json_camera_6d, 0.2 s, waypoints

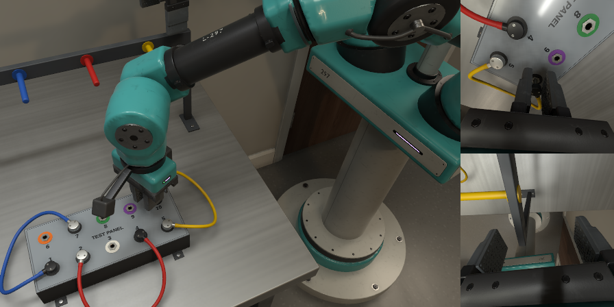R -123 -258 760, -6 65 76, -55 -65 51, 94. L -142 72 722, -7 65 76, -79 -50 35, 17. Camera 679, 6 -65 -76
{"right": {"position": [-0.123, -0.258, 0.760], "rotation": [-0.830, 0.387, -0.401, -0.554, -0.655, 0.514], "gripper": 0.094}, "left": {"position": [-0.142, 0.072, 0.722], "rotation": [-0.610, 0.570, -0.551, -0.789, -0.502, 0.355], "gripper": 0.017}}

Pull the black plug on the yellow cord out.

{"right": {"position": [-0.123, -0.258, 0.760], "rotation": [-0.830, 0.387, -0.401, -0.554, -0.655, 0.514], "gripper": 0.094}, "left": {"position": [-0.142, 0.069, 0.718], "rotation": [-0.601, 0.577, -0.553, -0.796, -0.497, 0.346], "gripper": 0.000}}
